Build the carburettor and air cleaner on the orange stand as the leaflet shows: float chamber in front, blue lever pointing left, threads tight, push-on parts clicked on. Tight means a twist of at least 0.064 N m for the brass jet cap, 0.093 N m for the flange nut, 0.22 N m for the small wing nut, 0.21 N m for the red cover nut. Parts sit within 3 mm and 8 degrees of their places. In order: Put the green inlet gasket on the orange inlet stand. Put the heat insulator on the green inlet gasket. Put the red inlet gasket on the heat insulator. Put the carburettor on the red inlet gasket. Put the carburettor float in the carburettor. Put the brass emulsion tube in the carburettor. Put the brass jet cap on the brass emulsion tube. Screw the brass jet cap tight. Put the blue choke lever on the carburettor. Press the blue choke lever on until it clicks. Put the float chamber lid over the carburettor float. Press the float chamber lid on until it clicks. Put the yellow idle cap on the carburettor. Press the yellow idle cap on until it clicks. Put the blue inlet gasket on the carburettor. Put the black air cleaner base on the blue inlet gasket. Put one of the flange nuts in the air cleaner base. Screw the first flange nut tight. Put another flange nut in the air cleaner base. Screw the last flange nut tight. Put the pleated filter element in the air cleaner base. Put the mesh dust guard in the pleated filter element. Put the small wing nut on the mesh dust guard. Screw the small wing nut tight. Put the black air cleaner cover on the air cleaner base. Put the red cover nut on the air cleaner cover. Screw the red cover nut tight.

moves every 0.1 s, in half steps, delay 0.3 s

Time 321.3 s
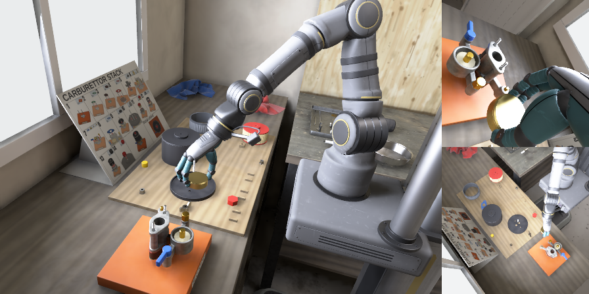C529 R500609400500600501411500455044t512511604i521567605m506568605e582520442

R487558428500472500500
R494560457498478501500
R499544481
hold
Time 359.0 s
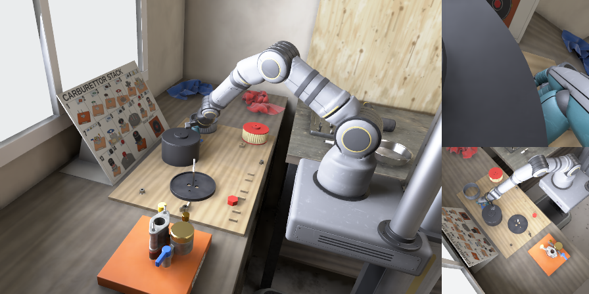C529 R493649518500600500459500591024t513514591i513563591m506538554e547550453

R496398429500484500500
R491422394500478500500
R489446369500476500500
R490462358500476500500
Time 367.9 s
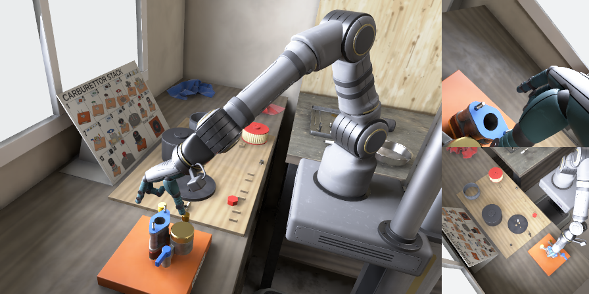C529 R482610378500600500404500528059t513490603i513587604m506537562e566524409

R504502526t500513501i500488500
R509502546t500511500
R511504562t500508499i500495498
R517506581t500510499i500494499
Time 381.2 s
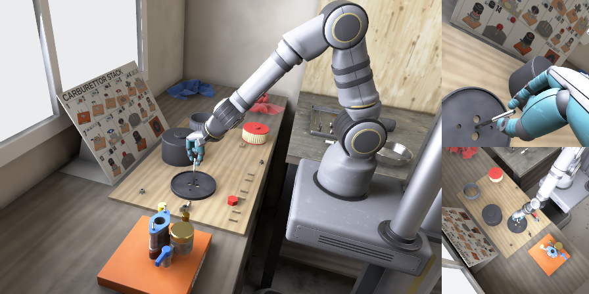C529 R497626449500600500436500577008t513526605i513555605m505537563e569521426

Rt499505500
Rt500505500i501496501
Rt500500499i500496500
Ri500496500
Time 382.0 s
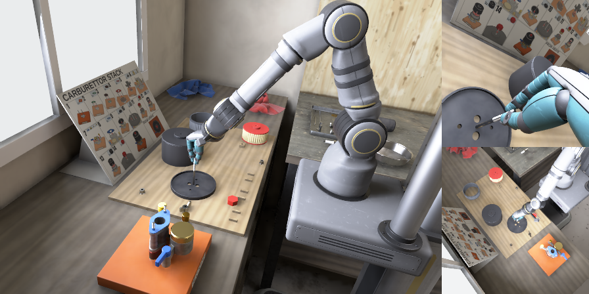C529 R497626449500600500436500577000t513533604i513548606m505537563e569521426

Rm500500497
hold
Rt501509497i502491497m500500497
hold
Rt501510497m500500497
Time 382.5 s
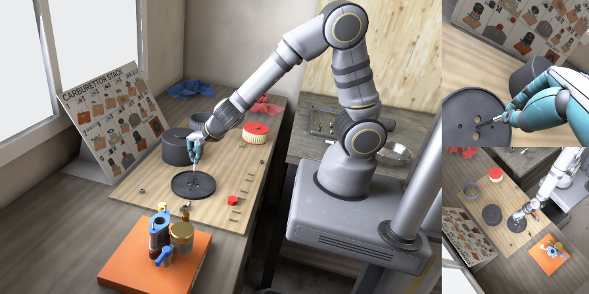C529 R497626449500600500436500577000t513535604i513547606m505537558e569521426

Ri501490496
Rt501509497i501491497m500500498
Rt501506498i500493498m500501498
Rt501503499i500497499m500501500
R499496503t501502499i500498499m500500502
R499494503
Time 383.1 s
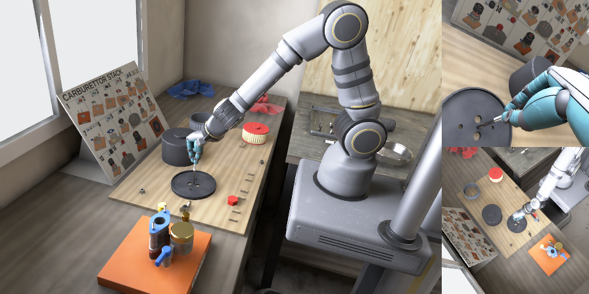C529 R497626449500600500436500577000t512536604i514546605m505537554e569521426

R499490503m500499502
R500488500m500500502
R500490500t501504499
Ri501496499
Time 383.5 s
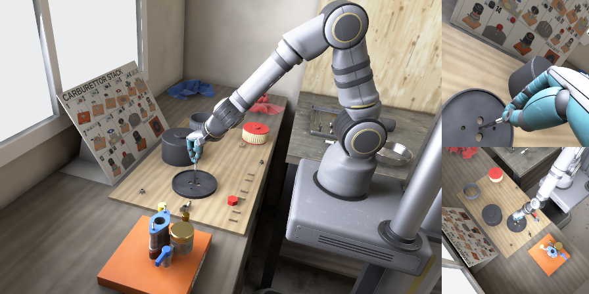C529 R497625449500600500436500576000t512536604i514545605m505537555e570521426

Rt501505499m500500499
Ri501495499
Rt501503499i500497499
Rt501504499m500500501
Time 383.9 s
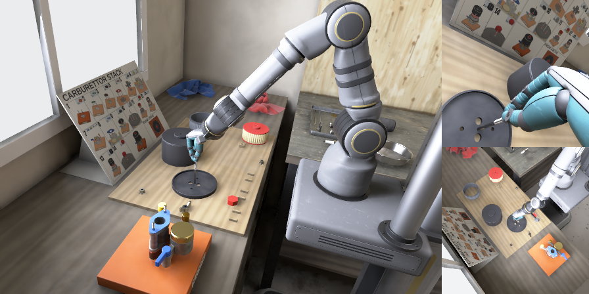C529 R497624449500600500436500576000t512536604i514546605m505537557e571521426

R501498502i500496499m500500501
R501492502t501504499i501497499
R501486502
R501478502
R501472502501500497500
R499472503
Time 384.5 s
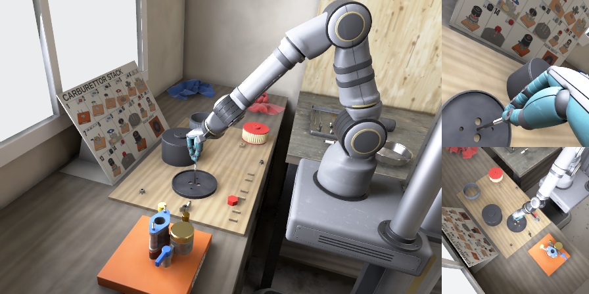C529 R497623449500600500436500577000t512537604i514546605m505537557e571521426

R498476501
R498486501500500500500
Rt501503498
hold
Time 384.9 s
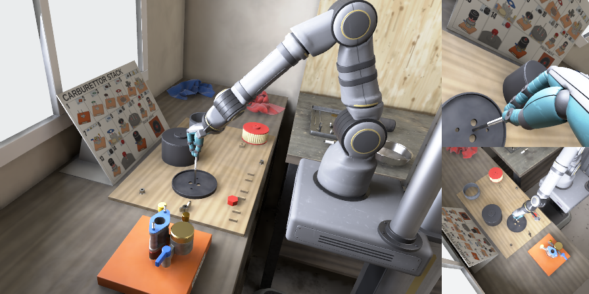C529 R497620449500600500436500577000t512537604i514546605m505537557e573520426

hold
Ri500497499
hold
hold
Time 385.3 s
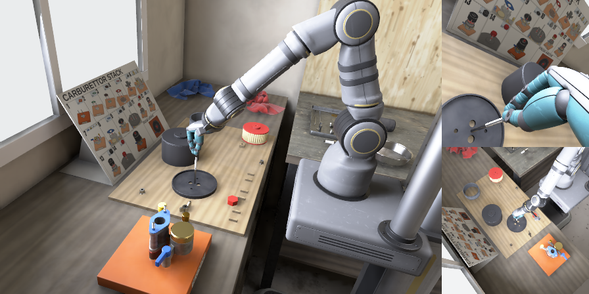C529 R497618449500600500436500577000t513537604i514546605m505537557e574519426

Rt500498501i500504501m500499504
Rt500483503i500517503m499499518
Rt499472503i502533502m499520541
Rt501463500i504534499m500541542
Rt501468497m501551528
Rt501478496i504513497m501532509
Rt500488497i503508497m501517500
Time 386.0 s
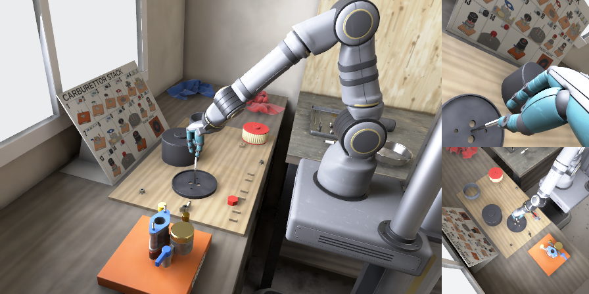C529 R497618449500600500436500577014t512523606i514562608m504536577e574519426

Rm500508500
Rm500506500
hold
hold
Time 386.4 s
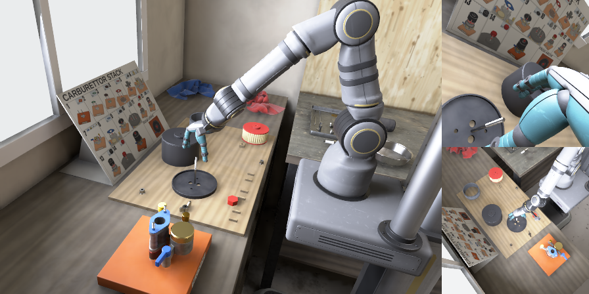C529 R497618449500600500436500577081t513492604i519586605m505584605e574519426

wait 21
R493502503496498501500t500507501i500499500m500498500
R486504501493494505500t500513501i500494500m500492500
R475508503488490507500t500516501i500490500m500488500
R469508503485486510500t500514500m500488500
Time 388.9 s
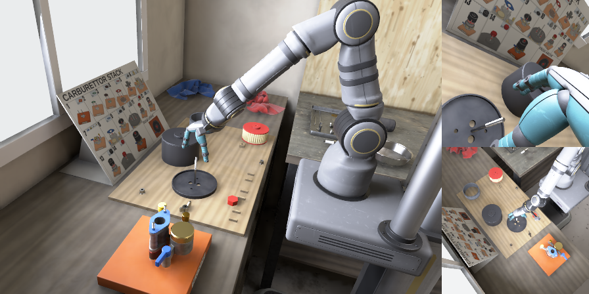C529 R497618449500600500436500577081t513490603i520586605m505589605e574519426

R464508506484482513500t500514500i500492499m500488500
R460506507482480515500t500514500i500490499m500488500
R457504510481480518500t500513500i500489500m500488500
R454500514483478522500t500511500i500488500m500488500
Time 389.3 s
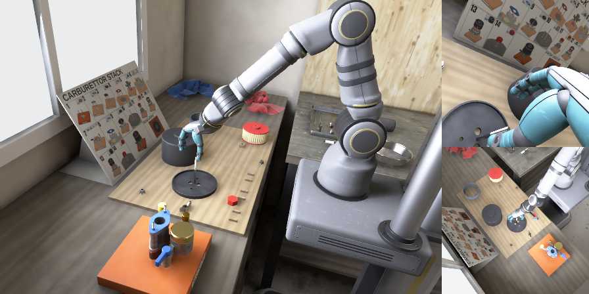C529 R494619449497600495433502574060t513505604i520576606m505578605e573520427

R453498516482478524500t500502500i500488500m500488500
R452494519483476528500t500502500i500495500m500495500
R455490522483476528500t500502500i500495500m500495500e473514513
R457488523484476530500m500497500e472516511
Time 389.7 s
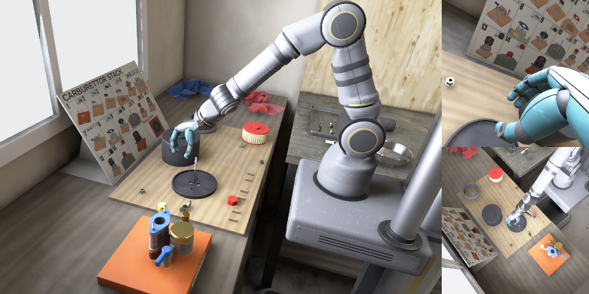C529 R486620450488598484424502565028t513521604i520562605m505562605e570521429

R462486523484476530500t500501500i500499500m500498500
R468486523482474531500t500504499i500497499m500497499
R476486522482474531500t500501500i500499500m500499500
R486490518481472529500t500504499i500497499m500497499
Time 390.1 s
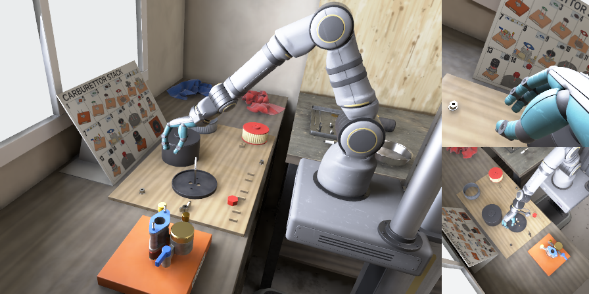C529 R479619452477593473416495555020t513523604i520556605m505556605e567523432

R497494514477472524500i500498500
R508498510476470520500t500499500i500501500m500501500
R521500505472470515500t500498501
R532504500469468510500
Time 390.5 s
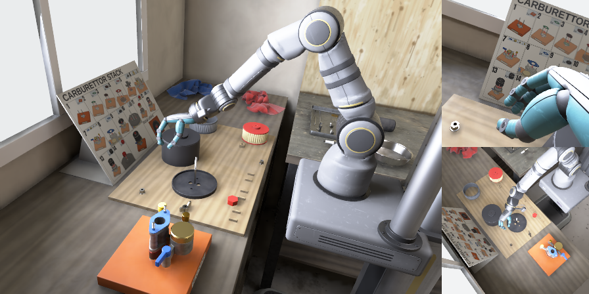C529 R475617455467586460411486543016t513526604i520554605m505553605e563526436

R541508495467468504500
R549510494468468500500
R557510491468468495500
R564510492467470492500
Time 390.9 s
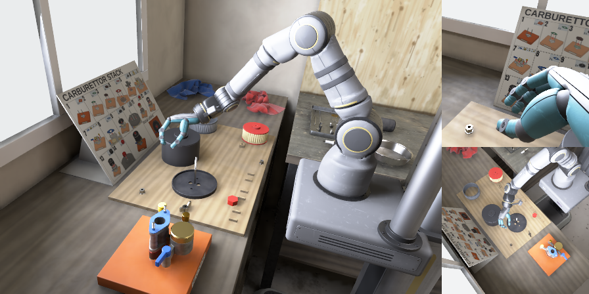C529 R478617455469576443406484530018t513524604i520555605m505555605e560530442

R564510492468472489500
R562510493469474486500
R558508494473478487500
R552506495478482487500
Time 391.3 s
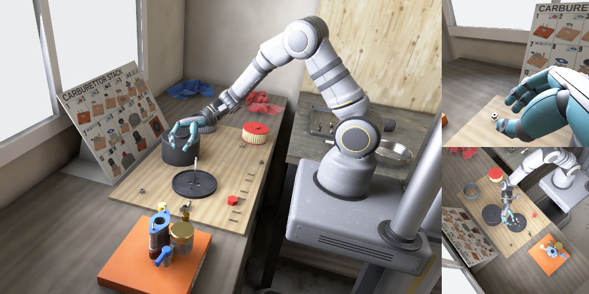C529 R486618453479567429402489518018t513524605i520555605m505555605e559533448

R536502499486488491500
R519500499491492495500
hold
hold
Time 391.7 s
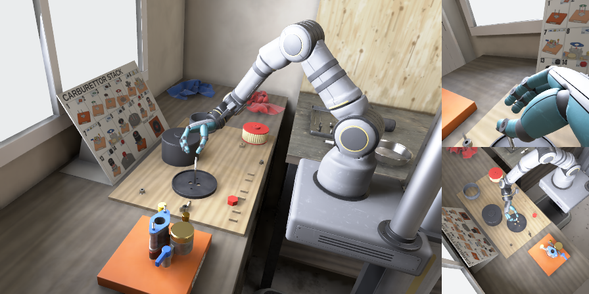C529 R496619452494555417400498506018t513524605i520555605m505555605e558536452

hold
hold
hold
R499500498
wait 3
R500500500
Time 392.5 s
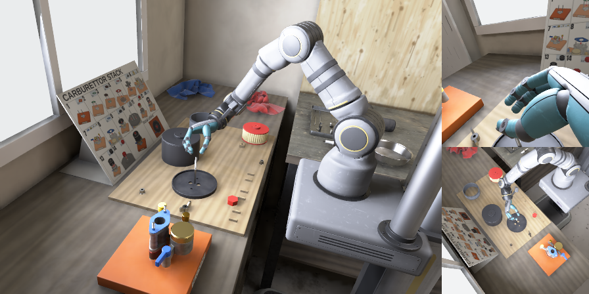C529 R498619451497553415400500504018t513524605i520555605m505555605e558537453

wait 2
R501508502
R501516502
R500524504
R499528503
R499530503
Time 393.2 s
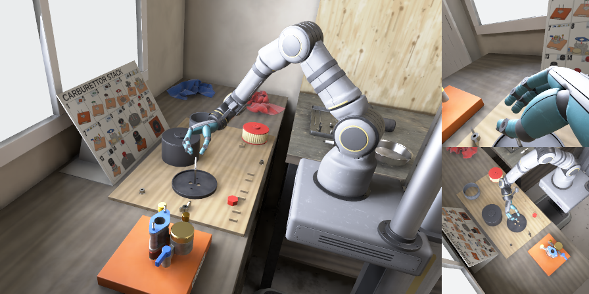C529 R498619451497553415400500503018t513524605i520555605m505555605e558537453

R500532500
R500526500
R500520500
hold
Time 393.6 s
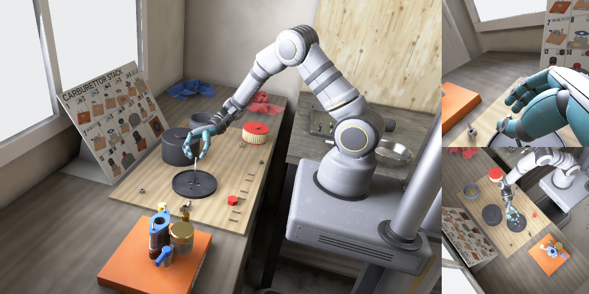C529 R498624451497553415400500503018t513524605i520555605m505555605e556540454

hold
hold
Rt500503500i500498500m500498500
Rt500506500i500496500m500496500
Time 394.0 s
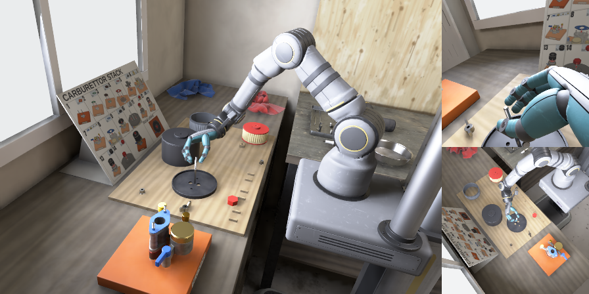C529 R498627451497553415400500504018t513524605i520555605m505555605e555542455

Rm500496500
Rt500505500i500496500m500496500
Rt500505500i500496500m500496500
Rt500505500i500496500m500495500
Rt500505500i500496500m500495500
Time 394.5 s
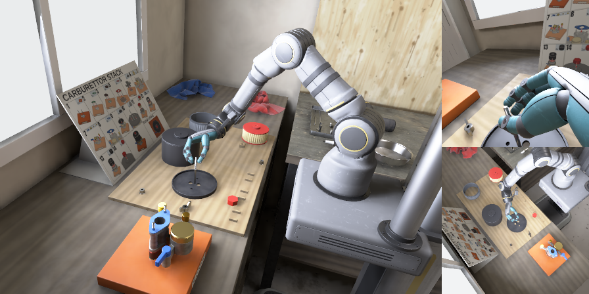C529 R498627451497553415400500504010t513529605i520552605m505551605e555542455

Rt500500499i500496500m500495500
Rt500499499i500495500m500500499
Rt500501499i500497500m500499499
Rt500508498i500500499m500498499
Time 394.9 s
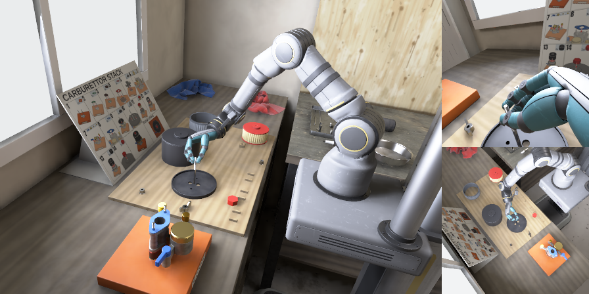C529 R498627451497553415400500504002t513532605i520547605m505547606e555542455

R501500502t501512497i499499499m500496499
Rt500508498i500500499m500497499
hold
Rm499496498
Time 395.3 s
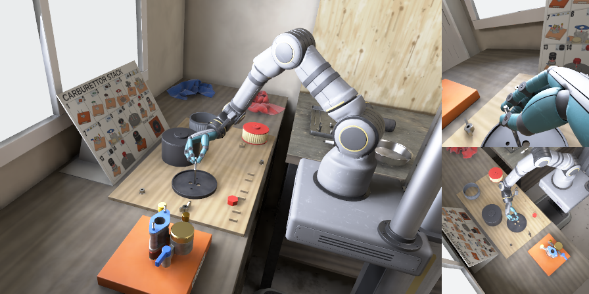C529 R498627451497553415400500504001t513532605i520545605m505546605e555542455

Ri499498499
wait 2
R500496500
R500492500m500495498
R500486500
R500480500t501507498
